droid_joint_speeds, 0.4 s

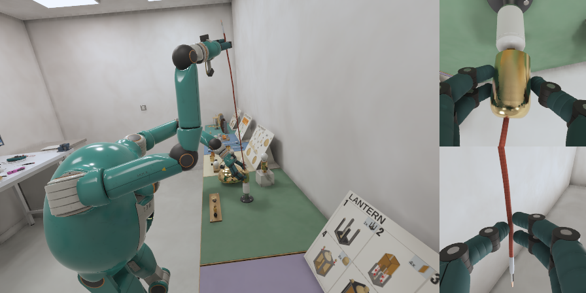R joints 107 3 17 85 -144 72 92, 519 75 781, 57 79 24, -82 57 6, 3, tips 0 -12 146, 12 7 148, -12 7 147. L joints 86 79 -86 107 -114 33 123, 589 244 153, 62 -30 -73, 49 87 5, 37, tips 0 27 145, 12 -27 147, -12 -27 147. Torso joints 474. Base. Camera 453 -738 643, 1 95 -30, 99 -5 -10

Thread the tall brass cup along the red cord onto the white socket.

[0.00, 0.00, 0.00, 0.00, 0.00, 0.00, 0.00, 1.00, 0.000, 0.000, 0.000, 0.000, 0.000, 0.000, 0.000, 0.000, 0.000, -0.12, -0.02, -0.01, -0.10, 0.16, -0.22, -0.15, 0.82, 0.000, 0.000, 0.000, 0.000, 0.000, 0.000, 0.000, 0.000, 0.000, 0.000, 0.000, 0.000, 0.000]
